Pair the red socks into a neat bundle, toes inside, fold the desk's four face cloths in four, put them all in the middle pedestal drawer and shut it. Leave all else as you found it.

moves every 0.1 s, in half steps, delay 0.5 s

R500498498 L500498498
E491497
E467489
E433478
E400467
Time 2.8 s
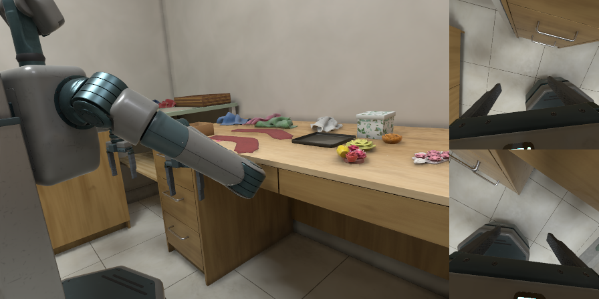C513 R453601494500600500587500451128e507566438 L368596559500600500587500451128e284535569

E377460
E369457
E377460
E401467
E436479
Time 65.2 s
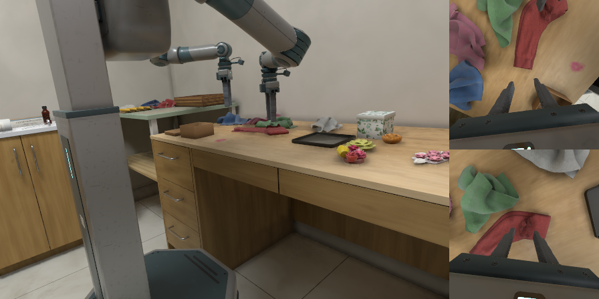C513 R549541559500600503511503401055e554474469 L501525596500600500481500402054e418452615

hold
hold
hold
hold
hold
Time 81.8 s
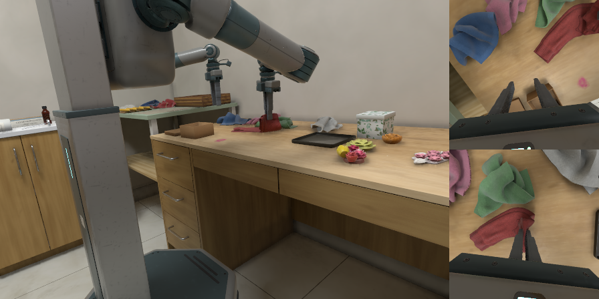C513 R545541564499600508543507410007e556485476 L485523610500600500540500408054e400463620

R478512526488468483500 L468494526500466500500
R478516523490470481500 L468496526500468500500
R478518523488470483500 L469496521500470500500
R479518522489474485500 L472496521502472501500
R482518522489474485500 L475496518502474501500e484490500
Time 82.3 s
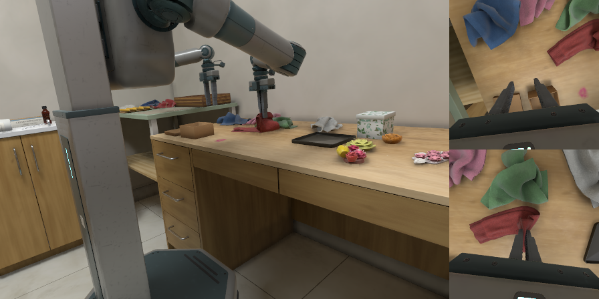C513 R541540570503600497561496421007e550480488 L478523616500600500562500421054e392462620

R483520520489476488500 L478496518500476500500
R483522517489478488500 L479496516500478500500
R484524516489480488500 L480496515500480500500
R486524514489482488500 L481496513500482500500
R490516510 L488496508500488500500
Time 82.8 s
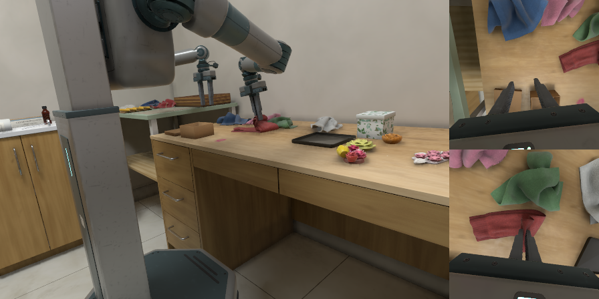C513 R536544575516598490575481436007e540478499 L472523622500600500578500437054e386461619

hold
hold
R500500497500498500500
hold
hold
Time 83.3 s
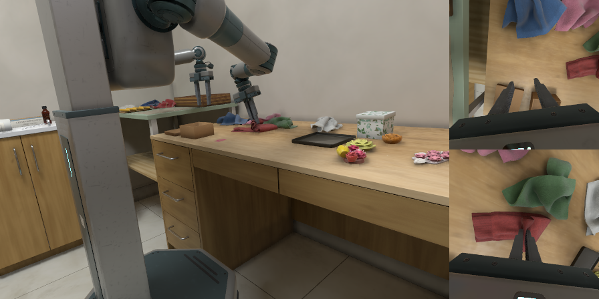C513 R533550579526595485581470450007e530477506 L468522626500600500587500450054e382460619

hold
hold
hold
L499496494
hold
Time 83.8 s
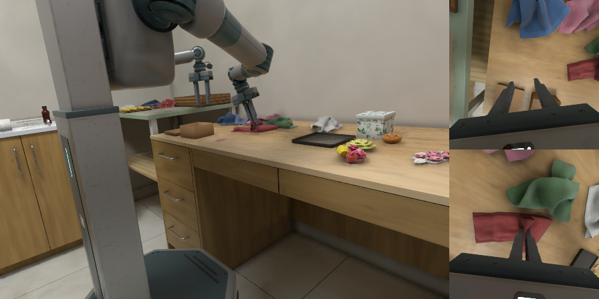C513 R533550580527595485582469452007e530477507 L467522626500600500587500451054e382460619

hold
hold
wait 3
L500498497
hold
hold
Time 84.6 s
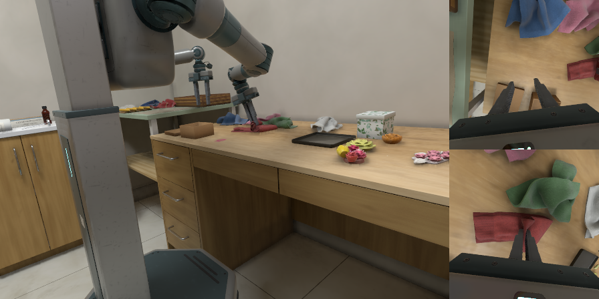C513 R533550580527595485582469452007e530477507 L467522626500600500587500451054e382460619

R503498500503498503500
R505498504505498507505
R503498505507498511500
R497496503507500514512e515496489
R493496502509500518500
R490494502510500519513
R487494503510500519500
R486496504510500519513
R485496506509500518500
R482496506509500515500
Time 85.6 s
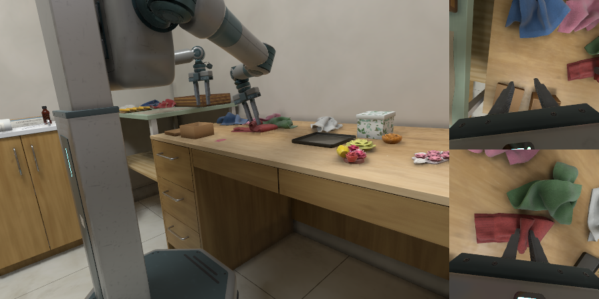C513 R533550581521597488584476452024e533477504 L467522626500600500587500451054e382460619

R481496508508500512500
R480496509508500512500
R477494509507500511500
R477494509504500508500
R480488509503500505500
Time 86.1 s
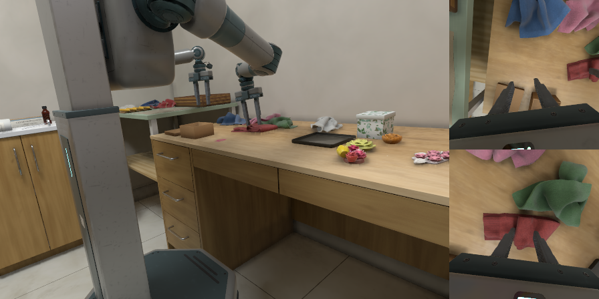C513 R530550582508600495586490450050e537479501 L467522626500600500587500451054e382460619

R485478506
R490466502
R494456501
R498452496
R502454491
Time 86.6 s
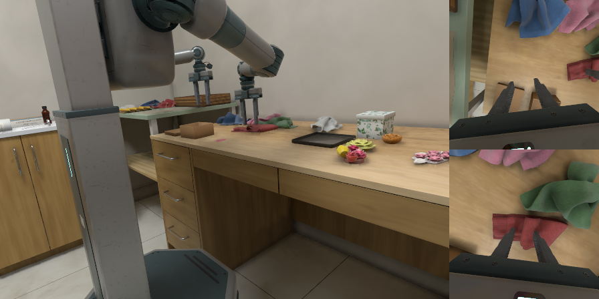C513 R526549585501600500587499450050e537480500 L467522626500600500587500451054e382460619

R506458484500502500500
R509462476500504500500
R515462469500506500500
R522462461500506500500e535484477
R525462453500508500500
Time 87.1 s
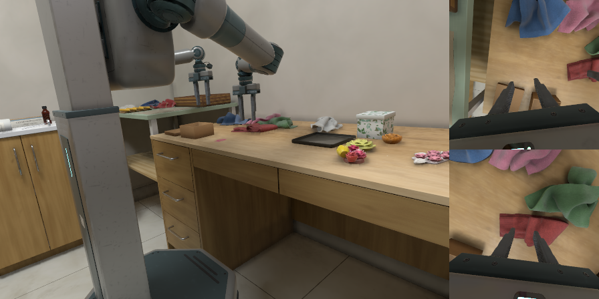C513 R524542586500600501587500450050e538477501 L467522626500600500587500451054e382460619

R532462446500510500500
R534464437499512502500
R542464431499512502500
R547466424499514502500e558484439
R550466417499514502500e564472431
